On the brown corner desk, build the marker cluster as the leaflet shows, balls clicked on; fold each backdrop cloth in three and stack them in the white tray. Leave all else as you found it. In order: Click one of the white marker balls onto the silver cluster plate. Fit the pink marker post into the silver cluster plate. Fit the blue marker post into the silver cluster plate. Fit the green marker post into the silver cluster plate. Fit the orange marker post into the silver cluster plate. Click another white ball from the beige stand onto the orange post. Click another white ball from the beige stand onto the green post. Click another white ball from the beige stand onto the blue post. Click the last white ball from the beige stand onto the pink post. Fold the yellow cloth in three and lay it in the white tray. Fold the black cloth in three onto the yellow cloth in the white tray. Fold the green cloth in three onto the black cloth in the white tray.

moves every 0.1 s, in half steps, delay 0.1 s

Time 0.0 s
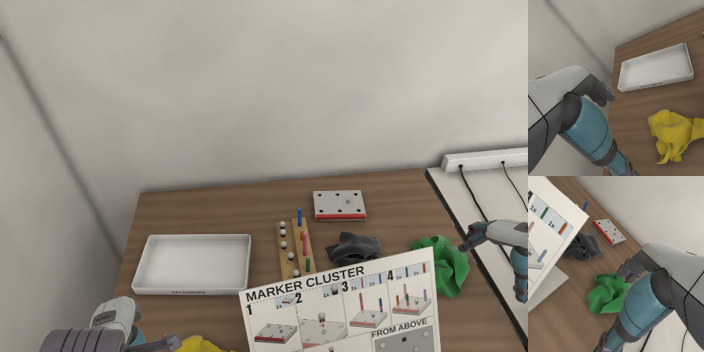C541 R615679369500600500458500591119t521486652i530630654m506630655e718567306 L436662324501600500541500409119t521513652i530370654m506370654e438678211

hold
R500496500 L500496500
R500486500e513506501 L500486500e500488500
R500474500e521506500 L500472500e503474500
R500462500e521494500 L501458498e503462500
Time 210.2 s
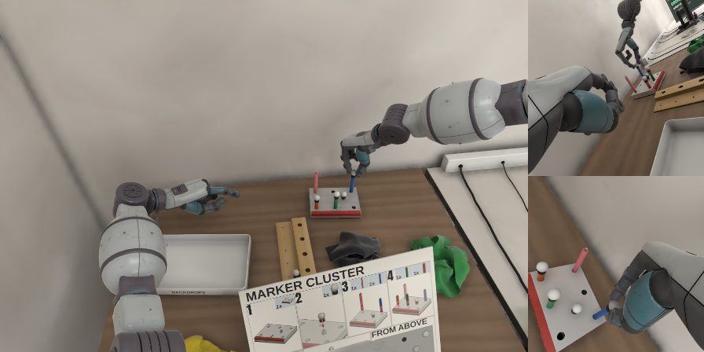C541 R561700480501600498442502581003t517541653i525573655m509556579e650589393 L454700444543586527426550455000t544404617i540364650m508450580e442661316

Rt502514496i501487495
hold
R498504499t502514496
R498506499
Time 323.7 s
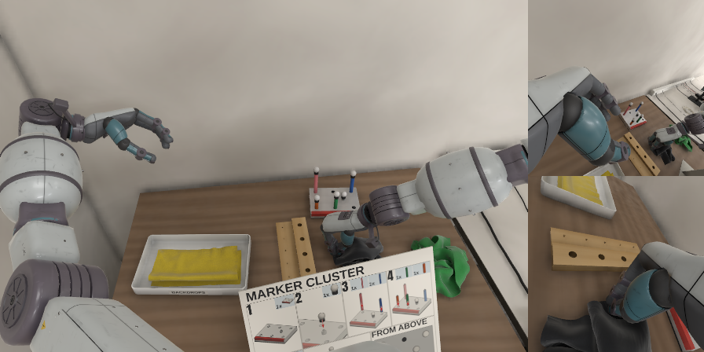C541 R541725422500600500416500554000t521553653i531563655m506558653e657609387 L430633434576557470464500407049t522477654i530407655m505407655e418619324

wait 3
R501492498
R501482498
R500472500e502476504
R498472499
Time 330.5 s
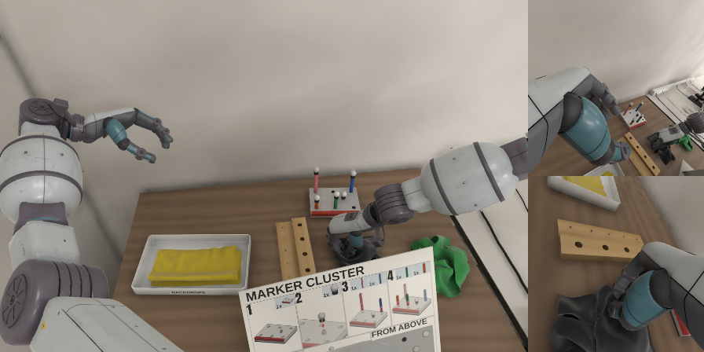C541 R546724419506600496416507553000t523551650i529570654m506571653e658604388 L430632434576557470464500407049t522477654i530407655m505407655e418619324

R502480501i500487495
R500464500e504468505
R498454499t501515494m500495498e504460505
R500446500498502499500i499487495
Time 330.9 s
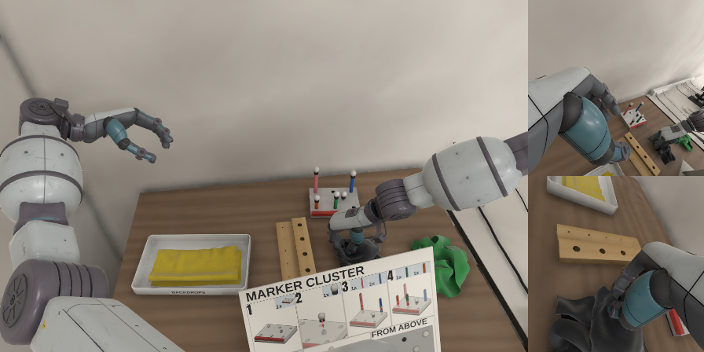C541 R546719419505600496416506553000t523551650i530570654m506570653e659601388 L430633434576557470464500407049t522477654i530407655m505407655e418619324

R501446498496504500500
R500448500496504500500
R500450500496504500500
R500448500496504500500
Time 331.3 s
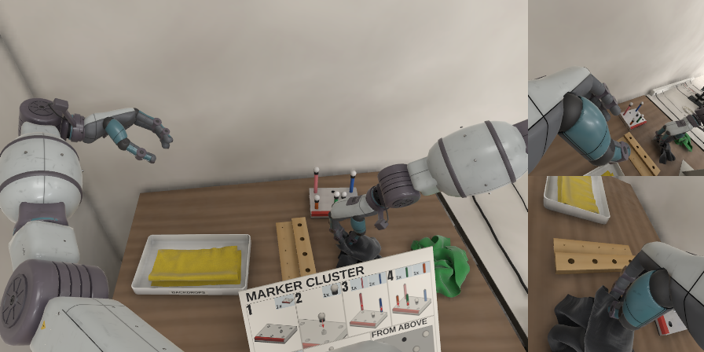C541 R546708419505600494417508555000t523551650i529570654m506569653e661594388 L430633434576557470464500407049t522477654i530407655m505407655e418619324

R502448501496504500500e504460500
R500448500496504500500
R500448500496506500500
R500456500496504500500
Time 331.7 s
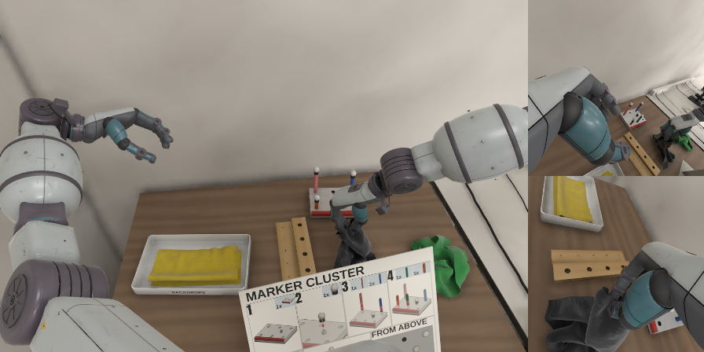C541 R547698419505600491419509558000t522551650i529570654m506569653e663586388 L430633434576557470464500407049t522477654i530407655m505407655e418619324

R500470500
R499486502498502499500
R500496500
hold
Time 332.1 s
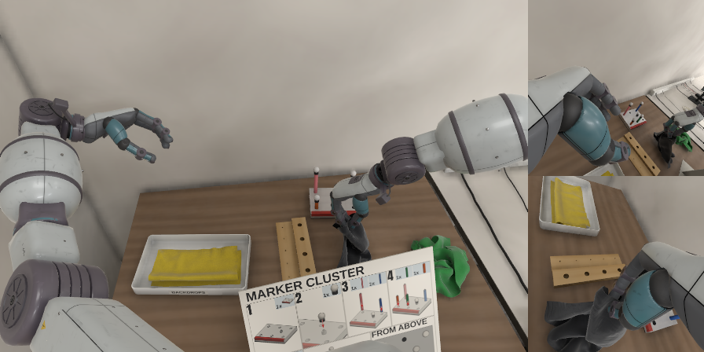C541 R547692419505599490420510559000t522551650i529570654m506569653e665582387 L430632434576557470464500407049t522477654i530407655m505407655e418619323

hold
hold
hold
hold
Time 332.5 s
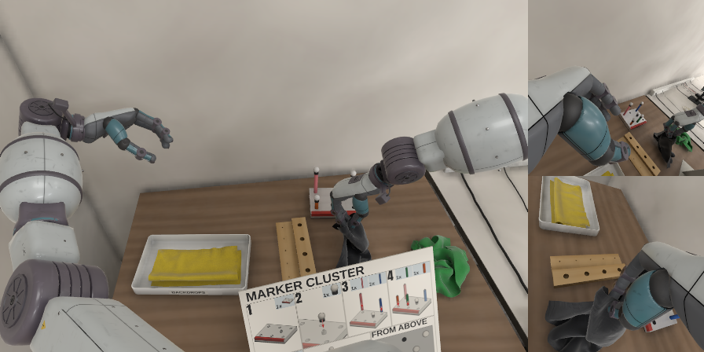C541 R547692419505599490420510559000t522551650i529570654m506569653e665582387 L430632434576557470464500407049t522477654i530407655m505407655e418619324

hold
hold
hold
hold
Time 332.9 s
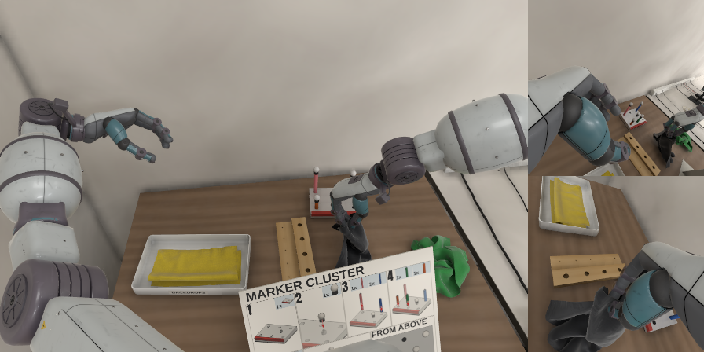C541 R547692419505599490420511559000t522551650i529570654m506569653e664582387 L430633434576557470464500407049t522477654i530407655m505407655e418619323

hold
hold
hold
hold
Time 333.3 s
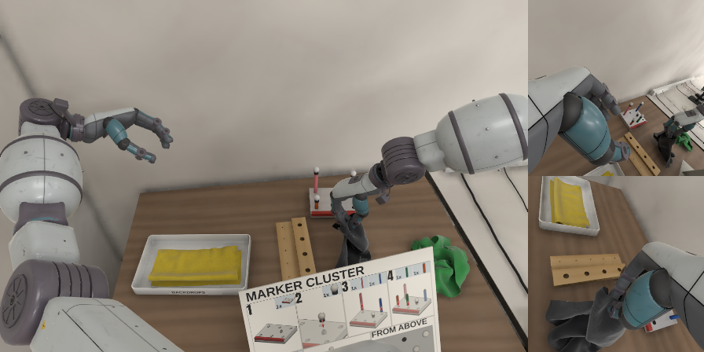C541 R547692419505599490420510559000t522551650i529570654m506569653e664582387 L430632434576557470464500407049t522477654i530407655m505407655e418619323

hold
R500480500499500502500
R500458500499502502500e508472495
R500430500498504503500e515458490
R501416498496506502500e520454486
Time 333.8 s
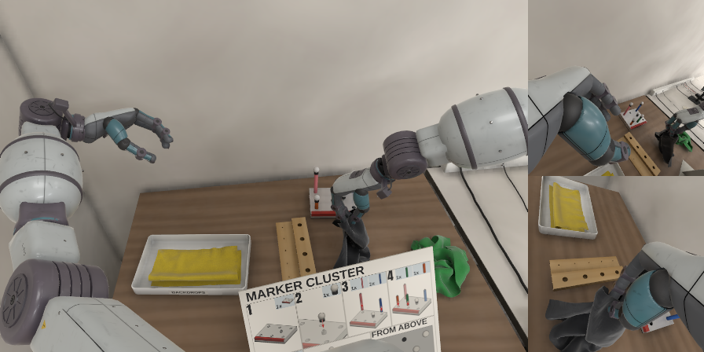C541 R547686419504599489421510560000t522551650i529570654m506569653e666580386 L430632434576557470464500407049t522477654i530407655m505407655e418620323

R503406499495508504500e524454484
R500404500497506505500e525454482
R500406500497506505500e522456483
R498404499495506504500e520456482
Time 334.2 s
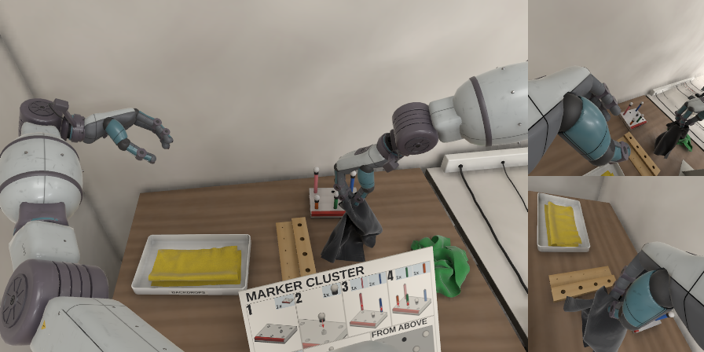C541 R547670418501599487423509563000t522551650i529570654m506569653e670571383 L430633434576557470464500407049t522477654i530407655m505407655e418619324

R501406498495506504500e520462482
R500404500495506504500e517464482
R498406499495508504500e515462483
R493406500497508505500e509462484
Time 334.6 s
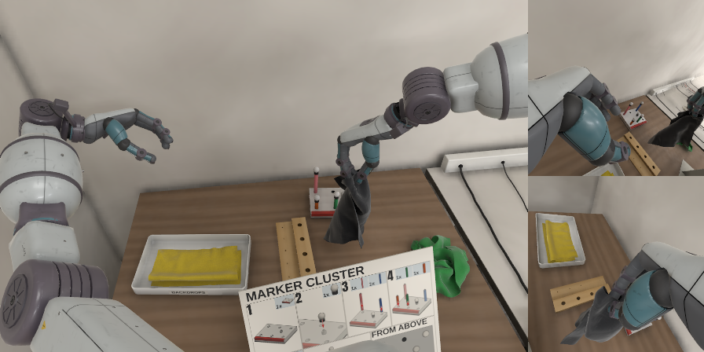C541 R547648418496599484426508567000t522551650i529570654m506569653e675562379 L430633434576557470464500407049t522477654i530407655m505407655e418620324

R485412503498506503500e501466491
R475418504495506504500e489468498
R465422505497508505500e480464502
R455424506496508507500
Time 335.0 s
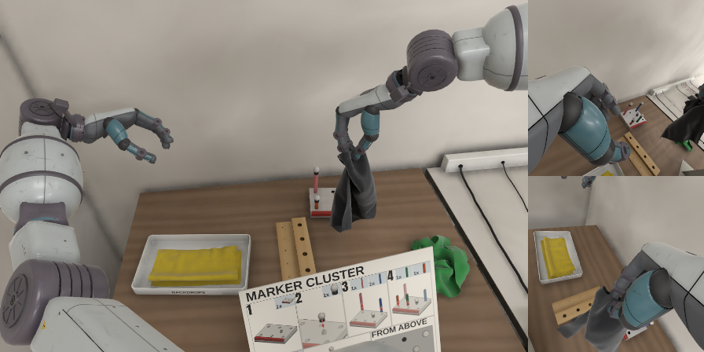C541 R543629418492598482429507570000t522551650i529570654m506569653e675555377 L430633434576557470464500407049t522477654i530407655m505407655e418619324

R445430507498508508500
R439434508498510508500
R435434508498510508500e451466516
R432434509499508506500e450464515
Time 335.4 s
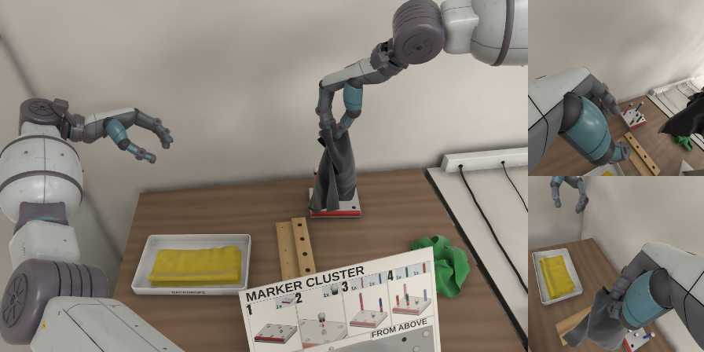C541 R533617419486597481433505574000t522551650i529570654m506569653e669549379 L430633434576557470464500407049t522477654i530407655m505407655e418619324

R430436508499508506500e448464514
R432434509498510508500e449468512
R432436509498510508500e446472512
R432434509499508509500e448470509
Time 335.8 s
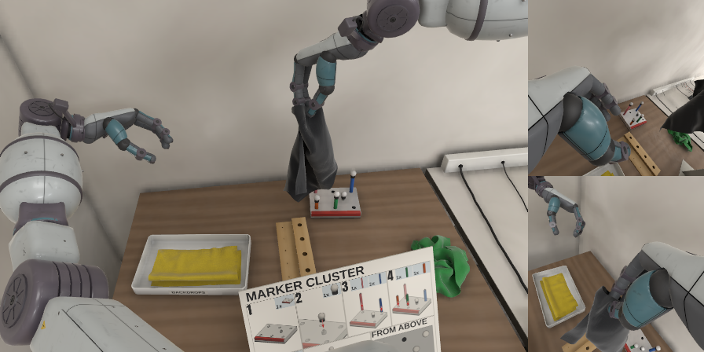C541 R517601421480596480438503579000t522551650i529570654m506569653e658542382 L430633434576557470464500407049t522477654i530407655m505407655e418619324

R432438509499508509500e447470508
R435438508499510509500e448472506
R446448505499508506500e456476504
R460462504500506504500e468484502
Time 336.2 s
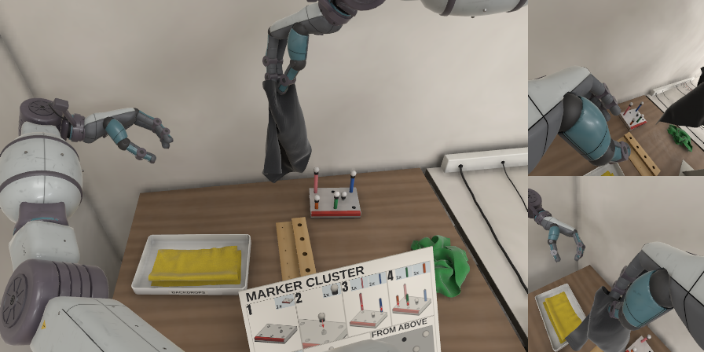C541 R503588423473594481443501582000t522551650i529570654m506569653e646536384 L430633434576557470464500407049t522477654i530407655m505407655e418620324

R481480505e483492502
Re497494498
hold
hold
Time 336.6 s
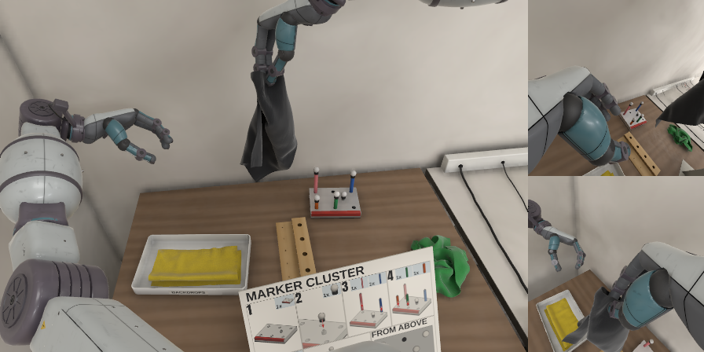C541 R499585423472594481445500583000t522551650i529570654m506569653e642533384 L430633434576557470464500407049t522477654i530407655m505407655e418619324

hold
R498502499
hold
R498500499
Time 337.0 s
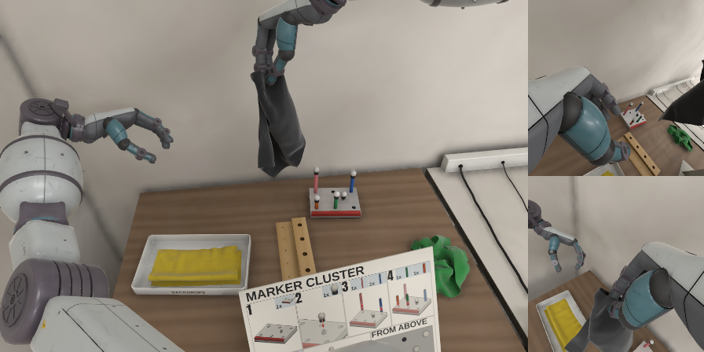C541 R499585423472594481445500583000t522551650i529570654m506569653e642533384 L430633434576557470464500407049t522477654i530407655m505407655e418619324

hold
hold
hold
hold
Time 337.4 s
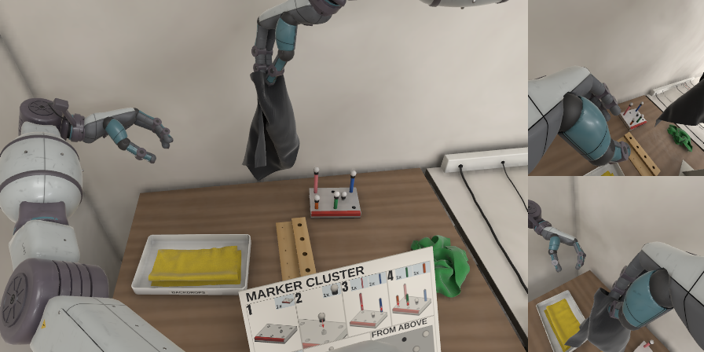C541 R499585423472594481445500583000t522551650i529570654m506569653e642533384 L430632434576557470464500407049t522477654i530407655m505407655e418619324

hold
hold
hold
hold
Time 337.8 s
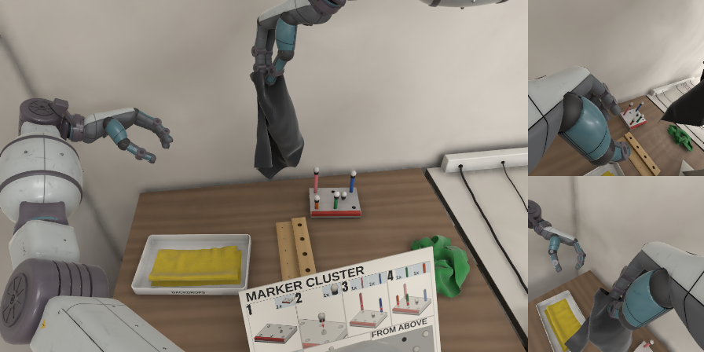C541 R499585423472594481445500583000t522551650i529570654m506569653e642533384 L430633434576557470464500407049t522477654i530407655m505407655e418619324

hold
hold
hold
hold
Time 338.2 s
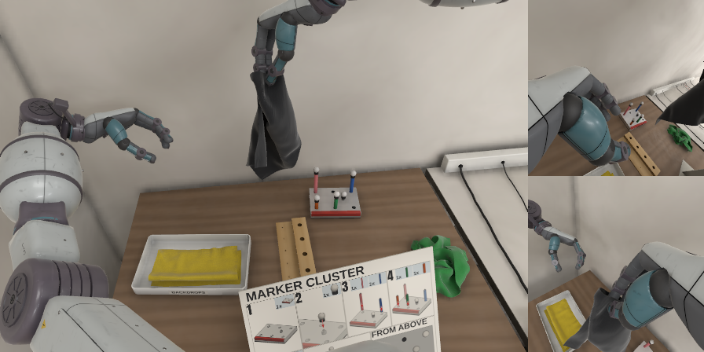C541 R499585423472594481445500583000t522551650i529570654m506569653e642533384 L430633434576557470464500407049t522477654i530407655m505407655e418619324

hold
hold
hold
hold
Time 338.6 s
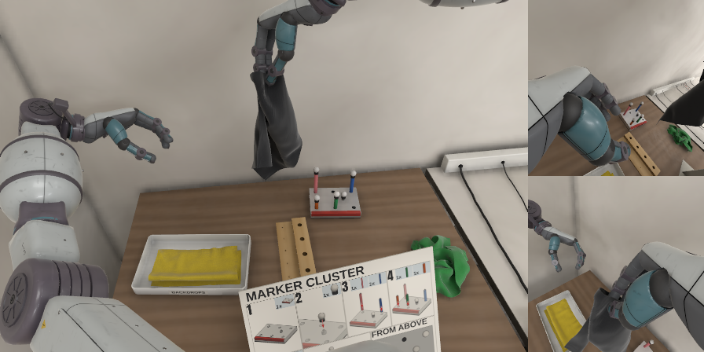C541 R499585423472594481445500583000t522551650i529570654m506569653e642533384 L430633434576557470464500407049t522477654i530407655m505407655e418619324

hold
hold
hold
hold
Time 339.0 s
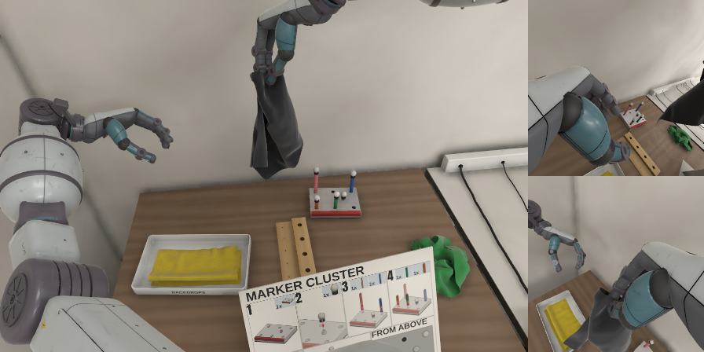C541 R499585423472594481445500583000t522551650i529570654m506569653e642533384 L430633434576557470464500407049t522477654i530407655m505407655e418619324

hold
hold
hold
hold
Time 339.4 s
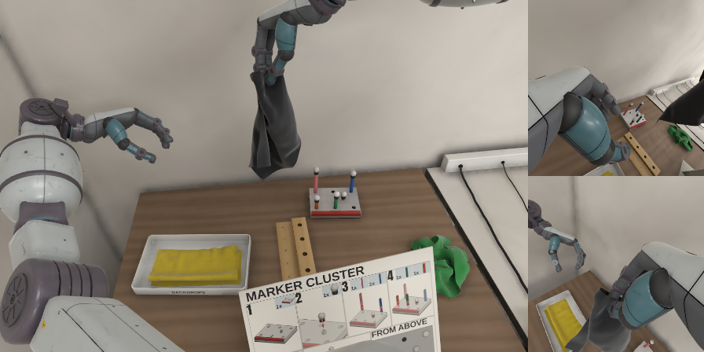C541 R499585423472594481445500583000t522551650i529570654m506569653e642533384 L430633434576557470464500407049t522477654i530407655m505407655e418619324

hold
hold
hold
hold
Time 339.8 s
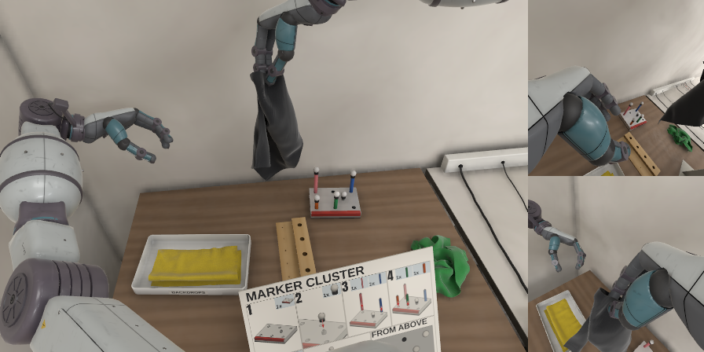C541 R499585423472594481445500583000t522551650i529570654m506569653e642533384 L430633434576557470464500407049t522477654i530407655m505407655e418619324

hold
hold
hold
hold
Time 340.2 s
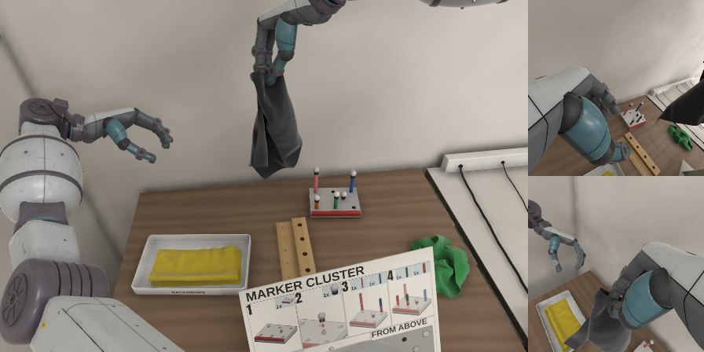C541 R499585423472594481445500583000t522551650i529570654m506569653e642533384 L430633434576557470464500407049t522477654i530407655m505407655e418619324

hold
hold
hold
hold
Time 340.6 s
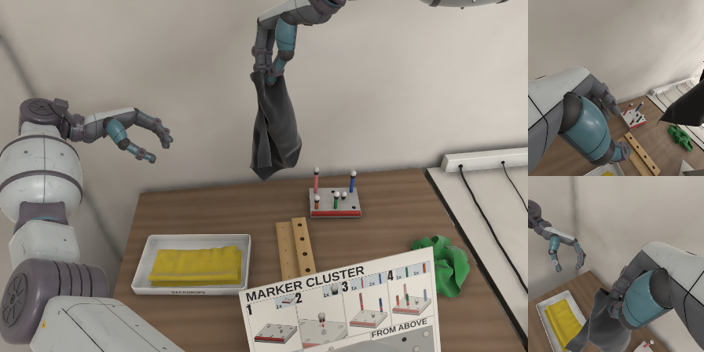C541 R499585423472594481445500583000t522551650i529570654m506569653e642533384 L430633434576557470464500407049t522477654i530407655m505407655e418619324

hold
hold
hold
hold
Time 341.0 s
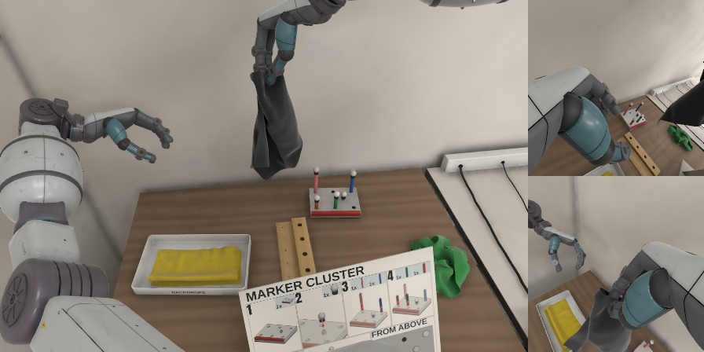C541 R499585423472594481445500583000t522551650i529570654m506569653e642533384 L430633434576557470464500407049t522477654i530407655m505407655e418619324

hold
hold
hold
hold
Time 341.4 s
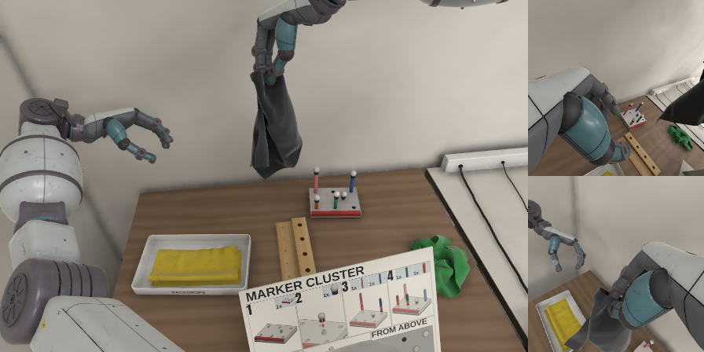C541 R499585423472594481445500583000t522551650i529570654m506569653e642533384 L430633434576557470464500407049t522477654i530407655m505407655e418619324

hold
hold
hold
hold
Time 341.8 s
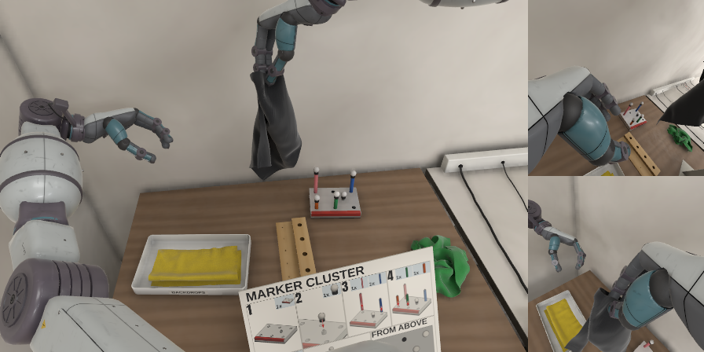C541 R499585423472594481445500583000t522551650i529570654m506569653e642533384 L430633434576557470464500407049t522477654i530407655m505407655e418619324

L510508499499496495500i500501500
L523520497498492487500t500498500i500502500m500502500
L535536495497490482500
R498500499 L542540495495486476500t500497500i500502500
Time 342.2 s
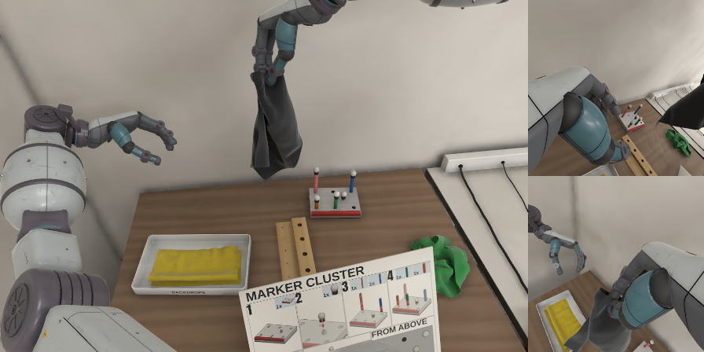C541 R499585423472594481445500583000t522551650i529570654m506569653e642533384 L433635434580553472467501406047t522476654i530408655m505408655e418622321

L548544493496484472500t500496499i500502500
L551546493494482471500t500498500m500502500
L551546493494482471500t500497500i500502500m500501500e508572447
L552546494496484472500t500493499i500504499m500503499e512568449
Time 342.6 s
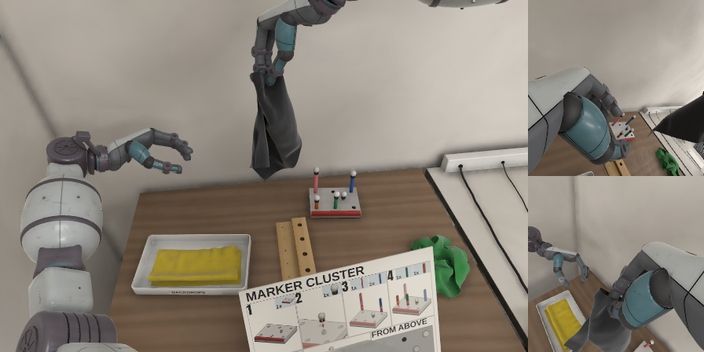C541 R499585423472594481445500583000t522551650i529570654m506569653e642533384 L443643433591536480478502402042t522473653i530410655m506410655e419637312

L552548491497484470500t499499500i500502500m500503500
L553546492494482471500t500495499i500504500m500503500
L555544493494482471500t500501500i500500501m500500501
L559540495496484472500t500501500m501500500
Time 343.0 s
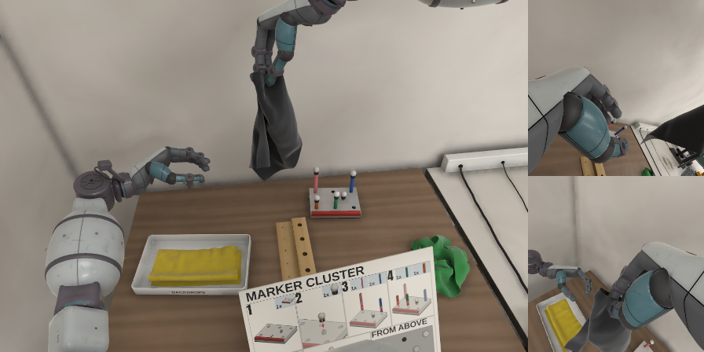C541 R499585423472594481445500583000t522551650i529570654m506569653e642533384 L453651432597519489488502401035t521469653i530414654m506413654e422651302

L563536495497486473500t500497499i500502499m500502499
L568526498499486474500t500500501i500502500m500502500
L574518500500488477500t500499500i500503500m500501500e540554468
L577512503500488477500t500494499i500505499m500502500e541548473
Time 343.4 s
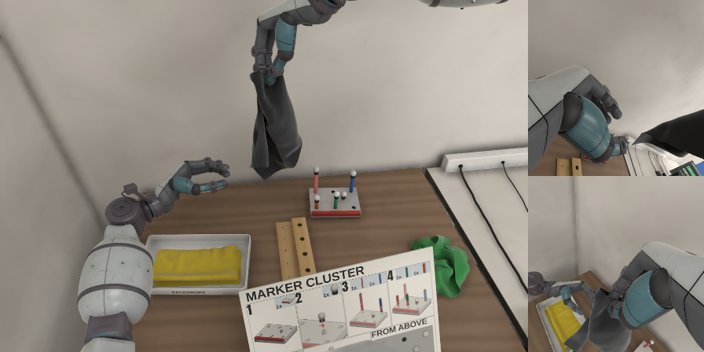C541 R499585423472594481445500583000t522551650i529570654m506569653e642533384 L467657431600499500500501400032t522468653i530416655m506414654e430664294

L565506504499490481500t500501500i500499500m500501500
L548504501501494487500i500498500
L523502500
L509502501500498496500
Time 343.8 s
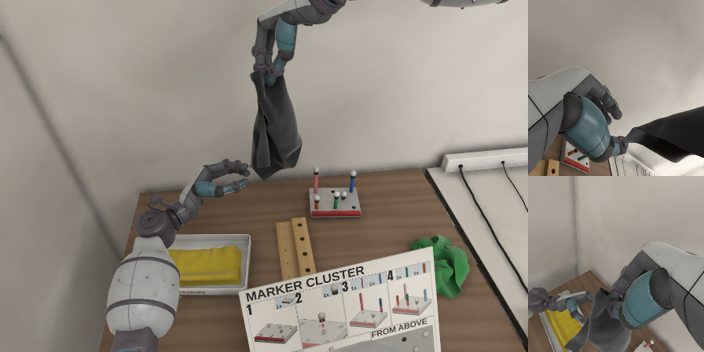C541 R499585423472594481445500583000t522551650i529570654m506569653e642533384 L478658432599488506506500400031t522467653i530416654m506415654e437672289

hold
hold
L500500500
hold
hold
